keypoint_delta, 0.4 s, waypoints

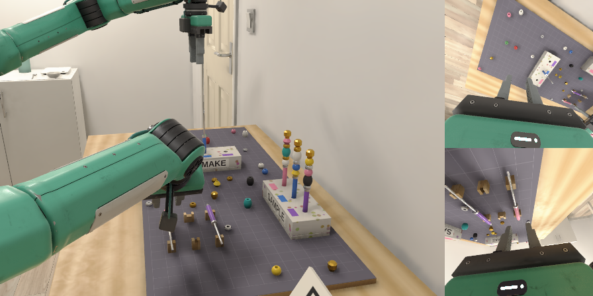R -105 365 686, -16 75 64, -97 0 -25, 30. L -74 164 1172, 0 100 -1, 48 -1 -88, 32. Base. Camera 450, 0 35 94, 100 0 0

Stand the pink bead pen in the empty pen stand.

R497556497505491510504491514 L500500500 B500500500
